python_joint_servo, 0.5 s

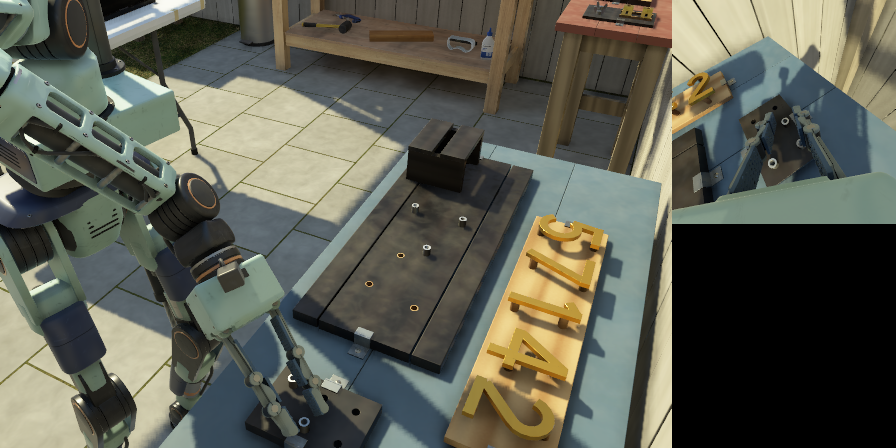R joints 52 66 47 121 18 -49 125, 630 -108 36, 78 -14 -61, -18 -98 0, 32. Torso joints 427. Base. Camera 940 -419 633, -51 62 -60, 78 63 0
arm.servo_j([0.903, 1.146, 0.822, 2.107, 0.312, -0.858, 2.183])
arm.gripper.move(0.032)
torso.move(0.427)
base.move(0.000, 0.000, 0.000)

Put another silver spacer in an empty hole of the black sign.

arm.servo_j([0.900, 1.161, 0.816, 2.100, 0.302, -0.863, 2.184])
